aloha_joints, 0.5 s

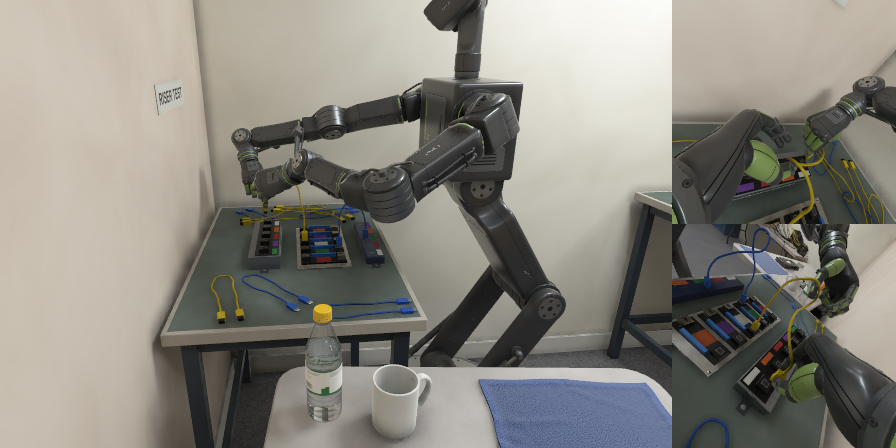R joints 76 12 -51 8 92 -100 -107, 575 -200 112, -12 9 -99, -23 97 11, 0, tips 18 36 124, 16 58 126, 7 45 63, -10 43 56, -21 42 51. L joints 65 30 -77 97 -136 34 -82, 544 -72 202, -4 -83 -55, -100 2 4, 27, tips 15 -26 124, 24 -68 125, 7 -68 125, -10 -40 66, -21 -39 60. Torso joints 455. Base. Camera 500 1186 553, -10 -93 -35, -99 11 -1
[1.135, 0.515, -1.345, 1.698, -2.374, 0.585, -1.425, 0.29, 0.015, -0.026, 0.124, 0.024, -0.068, 0.125, 0.007, -0.068, 0.125, -0.010, -0.040, 0.066, -0.021, -0.039, 0.060, 1.330, 0.207, -0.882, 0.139, 1.598, -1.750, -1.867, 0.00, 0.018, 0.036, 0.124, 0.016, 0.058, 0.126, 0.007, 0.045, 0.063, -0.010, 0.043, 0.056, -0.021, 0.042, 0.051, 0.455, 0.000, 0.000, 0.000]

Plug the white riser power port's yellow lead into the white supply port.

[1.136, 0.516, -1.345, 1.698, -2.373, 0.585, -1.426, 0.29, 0.015, -0.026, 0.124, 0.024, -0.068, 0.125, 0.007, -0.069, 0.125, -0.010, -0.040, 0.066, -0.021, -0.039, 0.059, 1.360, 0.171, -0.987, 0.047, 1.685, -1.757, -1.917, 0.00, 0.016, 0.047, 0.120, 0.018, 0.045, 0.121, 0.007, 0.045, 0.063, -0.010, 0.042, 0.056, -0.021, 0.042, 0.050, 0.454, 0.000, 0.000, 0.000]
